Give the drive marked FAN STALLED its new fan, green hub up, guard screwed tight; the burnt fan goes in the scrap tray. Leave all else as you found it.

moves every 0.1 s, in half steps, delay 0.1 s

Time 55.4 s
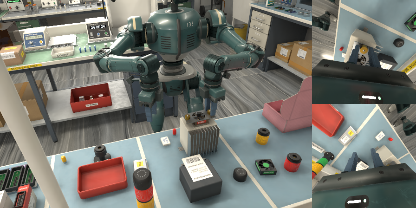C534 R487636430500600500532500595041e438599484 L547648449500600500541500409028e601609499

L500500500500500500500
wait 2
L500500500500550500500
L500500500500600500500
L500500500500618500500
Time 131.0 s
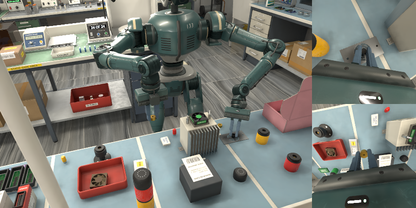C534 R488635429500600500594500535021e438595484 L577688455477575438406500535014e642616535

R500494500
hold
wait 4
R501502498
hold
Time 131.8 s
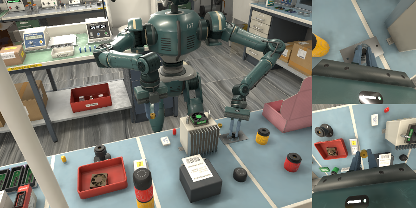C534 R488634429500600500594500535021e439594484 L577688455477575438406500535014e642616535

hold
hold
L498492499
L498478499
L496454500e507474499
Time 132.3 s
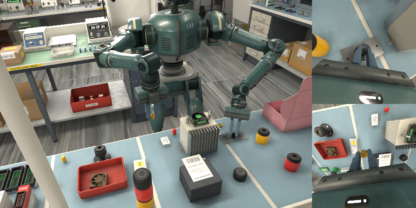C534 R488634429500600500594500535021e439594484 L577687455477575438406500535014e642616535

L493434501e511464501
L487412502e509458500
L483398502e507456499
L481392501e505458498
